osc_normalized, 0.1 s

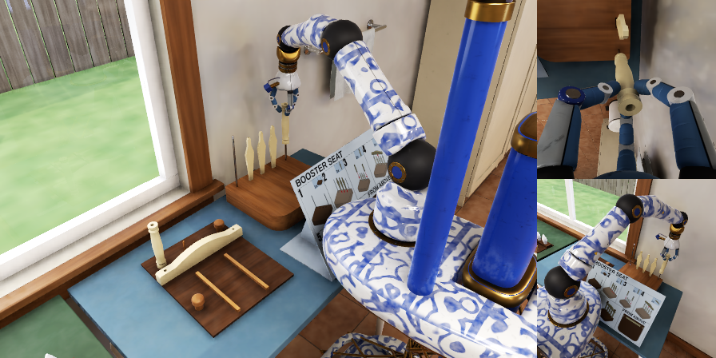R 630 -228 264, 11 -5 -99, 84 -53 12, 21, tips 0 -17 145, 17 10 146, -16 9 146. Base. Camera -248 779 867, 58 -60 -55, -73 -68 -3

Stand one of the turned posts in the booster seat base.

[0.002, 0.001, -0.099, 0.000, 0.000, 0.000, 0.92, 0.000, 0.000, 0.000, 0.000, 0.000, 0.000, 0.000, 0.000, 0.000, 0.000, 0.000, 0.000]
